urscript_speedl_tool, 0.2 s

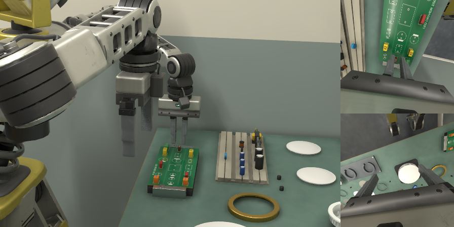R -49 341 850, 0 100 0, 20 0 98, 110. L 34 548 1345, 0 100 0, -99 0 12, 16. Base. Camera 1411, 1 33 94, 100 -2 0

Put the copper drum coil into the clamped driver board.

speedl(in_tool([0.000, 0.000, 0.000, 0.00, 0.00, 0.00]), a=5) # right
rq_move(0) # right
speedl(in_tool([-0.109, -0.201, 0.000, 0.00, 0.00, 0.00]), a=5) # left
rq_move(206) # left
set_base([0.000, 0.000, 0.00])
